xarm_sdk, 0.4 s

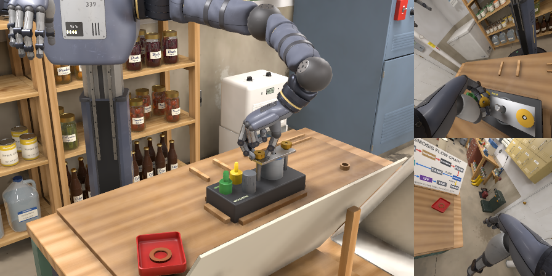R 507 -5 1224, 0 0 -100, 100 0 0, 96, tips 15 -12 123, 21 106 124, 4 106 125, -13 107 122, -28 104 102. L 517 459 976, 0 0 -100, 18 98 0, 18, tips 16 -31 125, 24 -63 125, 5 -64 125, -10 -43 56, -22 -42 51. Base. Camera 1511 293 1445, -92 4 -40, 4 100 0
right.set_servo_cartesian([506.5, -4.5, 1224.3, -179.9, 0.0, 90.0])
right.set_gripper_position(850)
right.move_thumb(15.0, -12.1, 123.1)
right.move_index(21.1, 105.7, 124.2)
right.move_middle(4.0, 106.3, 125.3)
right.move_ring(-12.5, 106.7, 121.6)
right.move_little(-28.1, 104.4, 102.2)
left.set_servo_cartesian([517.4, 459.1, 976.2, 180.0, -0.3, 169.7])
left.set_gripper_position(158)
left.move_thumb(16.1, -30.8, 124.6)
left.move_index(24.2, -63.2, 125.1)
left.move_middle(5.4, -64.0, 125.4)
left.move_ring(-9.8, -43.2, 55.7)
left.move_little(-22.0, -41.7, 51.2)
base.move(0.0, 0.0, 0.0)

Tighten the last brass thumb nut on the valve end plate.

right.set_servo_cartesian([506.9, -4.9, 1224.1, -179.9, 0.0, 90.0])
right.move_thumb(14.9, -12.0, 123.1)
left.set_servo_cartesian([517.5, 458.0, 976.4, 179.9, -0.3, 196.4])
left.set_gripper_position(234)
left.move_thumb(16.6, -25.7, 124.8)
left.move_index(24.3, -67.7, 125.3)
left.move_middle(5.4, -67.6, 125.7)
left.move_ring(-9.9, -43.5, 55.5)
left.move_little(-21.3, -40.8, 52.0)
